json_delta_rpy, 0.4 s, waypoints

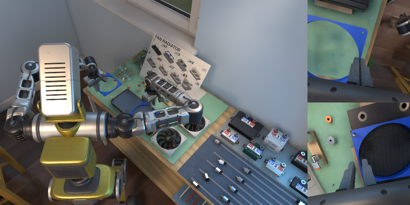R 342 -341 853, 0 0 -100, -70 71 0, 16. L 470 -10 853, 0 0 -100, -70 71 0, 1. Base. Camera -491 -323 1938, 62 -2 -79, -3 -100 0

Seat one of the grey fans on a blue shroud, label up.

{"right": {"position": {"x": -20.6, "y": -26.1, "z": 43.0}, "rotation": {"roll": 0.0, "pitch": 0.0, "yaw": -0.2}}, "left": {"position": {"x": -62.8, "y": -68.7, "z": 48.2}, "rotation": {"roll": 0.0, "pitch": 0.0, "yaw": -0.1}, "grip": 0.00}}
